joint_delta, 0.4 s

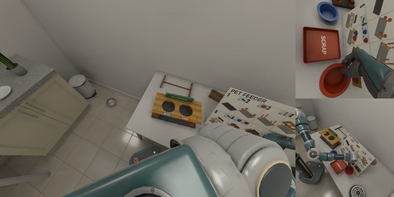R joints -52 32 78 68 70 -85 -85, -86 -665 98, -41 -6 -91, 90 13 -41, 0, tips 15 40 125, 24 54 126, 6 54 125, -10 42 56, -22 42 51. Torso joints 841. Base. Camera 110 -30 727, 48 -17 -86, -35 -94 0

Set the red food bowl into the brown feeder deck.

R543478491695467419622500t502514495i498493497m499494497r500501500l500500500 B500500500
